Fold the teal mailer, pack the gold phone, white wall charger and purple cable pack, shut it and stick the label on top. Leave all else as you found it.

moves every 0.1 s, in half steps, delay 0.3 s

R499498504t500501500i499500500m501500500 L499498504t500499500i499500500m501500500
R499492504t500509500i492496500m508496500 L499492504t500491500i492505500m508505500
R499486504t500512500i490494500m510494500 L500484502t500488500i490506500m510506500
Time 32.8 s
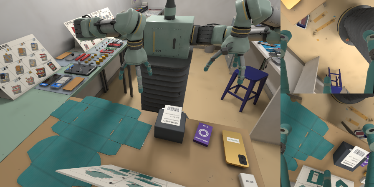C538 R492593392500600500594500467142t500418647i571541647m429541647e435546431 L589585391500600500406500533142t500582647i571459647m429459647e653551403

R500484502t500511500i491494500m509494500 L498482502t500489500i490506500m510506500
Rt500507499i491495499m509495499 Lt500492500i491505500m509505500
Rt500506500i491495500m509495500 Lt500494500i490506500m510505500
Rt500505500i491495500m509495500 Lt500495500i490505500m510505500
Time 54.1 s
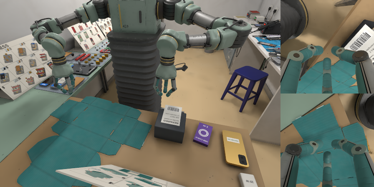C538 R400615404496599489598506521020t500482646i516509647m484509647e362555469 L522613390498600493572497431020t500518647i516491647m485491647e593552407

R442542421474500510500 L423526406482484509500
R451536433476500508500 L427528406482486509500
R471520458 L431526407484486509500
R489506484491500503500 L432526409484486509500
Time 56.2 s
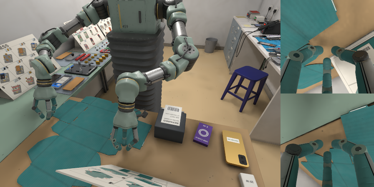C538 R381630377488591461596520517020t500482646i516509647m484509647e367569467 L478630333488591461591494458020t500518647i516491647m485491647e544569396

R503536505 L503536507
R503524505 L503524505
R504510511 L507510509
R508502515 L509504518
R509500520 L516502527i503498501
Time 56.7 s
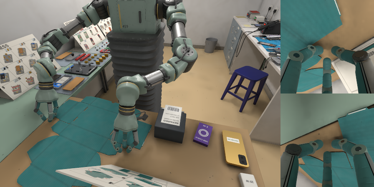C538 R381635377488591461596520517020t500482646i516509647m484509647e368571467 L478635333488591462590494458020t500518647i516491647m485491647e543571397

R512498524i503501501 L518500538i504498502
R515498529i504502501 L524500551i506498502
R516498535 L528500562
R518498540i504503501 L531500568i507498502
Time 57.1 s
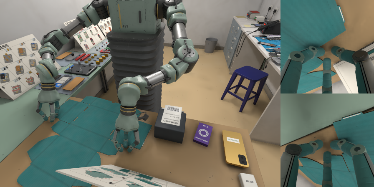C538 R382636379488591461596520517018t500482646i513508646m484509647e368572469 L479636336487591461591495458018t500518647i512492645m485491647e545573398

R520498540i504502502 L531500570
R520500538i504502502 L529502568i507498503
R518500536i504502502 L527502566i507498503
R517500533 L524502559
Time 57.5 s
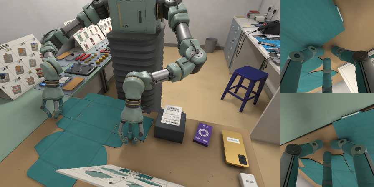C538 R384636385488591461596520517019t500482646i514508646m484509647e365572473 L484636346487591461591495458019t500518647i513492646m485491647e555574399

R514498527i504503502 L522502550i508497503
R508490514 L513492529
R502478500i504504502 L505482507
R499466492 L499470494
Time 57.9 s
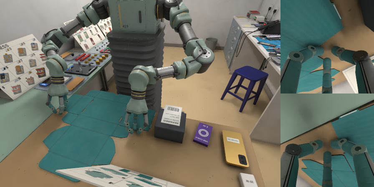C538 R388636392488591461596520517019t500482646i515508646m484509647e363572477 L489636358487591461591495458019t500518647i514492646m485491647e563576402

R497462491i499500499 L497464491i501500501
R499472496i497498499 L498470498i496501499
Li495502498
hold
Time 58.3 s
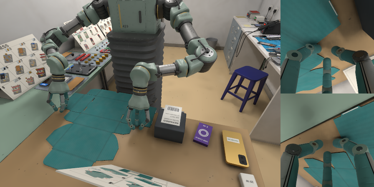C538 R388633393488591461596520517022t500482646i519511648m484509647e362571478 L490633360488591461591494458024t500518647i521489648m485491647e565574401

Li498501499
hold
R513496494506490503500t500492500i507504500m493504500 L497498520498504500500t500508500i506496500m493496500
R534492479517470507500t500483500i515508500m485508500 L489496553494508499500t500510500i508495500m491495500
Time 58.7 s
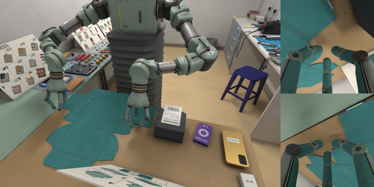C538 R388630392488591461596520517020t500482646i516509647m484509647e362569477 L490630360488591461591494458021t500518647i517491647m485491647e565572401

R555490463529450511500t500477500i520511500m480511500 L479494586492512497500
R571488451535436510500 L473490609491514494500
R578488448539430509500 L470490619491516494500
R578488446538426504500 L469490623489518494500
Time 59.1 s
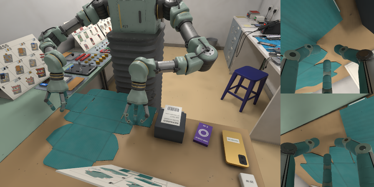C538 R392629390490594466593521530042t500470647i525514647m475514647e363569474 L488630366487591460589493455035t500526647i522487647m478487647e565573401

R577494450535424500500 L469492625489518494500
R575508454531422497500 L469492625489518494500
R561526466523432498500 L469492625489516494500
R540542480512452500500 L467490624489516492500
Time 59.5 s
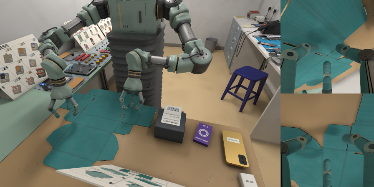C538 R406628380496599487567512573069t500457647i536521647m463521647e376565454 L482628388485588455583486446040t500528647i524486647m476486647e561576401

R519548495504474501500 L465490624489516492500e379498498
R506538501498488500500 L462490625489516492500e344454488
R500522502 L469506608489512494500e341436493
L479534576486508498500e372460511
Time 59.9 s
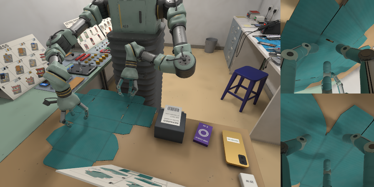C538 R417634374500600501534499594069t500457647i537521647m463521647e393566441 L476627411483585451576479438040t500528647i524486647m476486647e546581402

Rm499501500 L487556540488504500500
L491562519492502501500
Ri501499501 L494546501493500503500
L493522483491500503500
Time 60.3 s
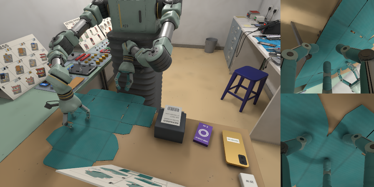C538 R417636374500600500530500595069t500457647i537522646m463521646e395568440 L470630430481581444570471435040t500528647i524486647m476486647e517573402

Rm499501501 L489492468
L485464457502500500500
Rm499501502 L485436455515500496500
Ri501498502 L489408460530500489500
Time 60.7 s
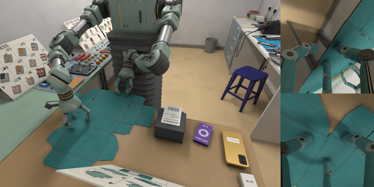C538 R417636374500600500531500595070t500457646i537523646m463522646e395568440 L469638428480577440570468436040t500528647i524486647m476486647e515580406

L488390463537500488500e537396451
Ri501497502m498501502 L486384461532500489500e540400458
L484390453523500494500i497501499e538414470
Rm497501501 L481396444i497502499e530424479
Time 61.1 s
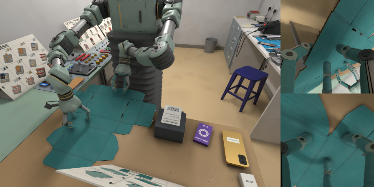C538 R417636373500600500531500595070t500457646i537523646m464522646e395568440 L466626420484585450569473433041t500528647i526485647m476486647e519568399

L478404435
Ri501496501 L476410427i496502498
Ri501496501m496501501 L473418418496500501500
L472426414485500504500i496502498e515474494
